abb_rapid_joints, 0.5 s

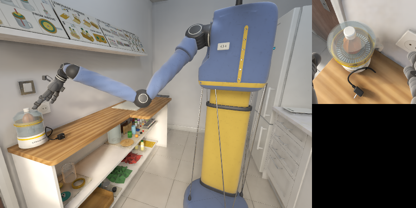R joints 38 22 47 78 44 -76 38, 728 -1009 1103, 43 -46 -78, -75 -66 -2, 152, tips 0 -90 176, 15 89 178, -15 89 178. Torso joints 911. Base. Camera 1148 45 1328, -84 -48 -26, -49 87 0
MoveAbsJ [37.9,22.0,46.9,78.5,43.6,-75.8,38.2], vmax, fine, tool0;
g_MoveTo 152.3;
Set_thumb [0.0,-90.1,176.5];
Set_index [15.2,88.5,177.9];
Set_middle [-15.2,88.7,178.2];
Set_torso [911.3];
Set_base [0.0,0.0,0.0];

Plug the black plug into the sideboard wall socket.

MoveAbsJ [37.9,21.9,46.3,78.2,43.9,-75.6,38.4], vmax, fine, tool0;
g_MoveTo 151.9;
Set_thumb [0.0,-90.4,176.5];
Set_index [15.2,88.7,178.0];
Set_middle [-15.2,88.6,178.3];
Set_base [-102.1,-66.9,3.7];
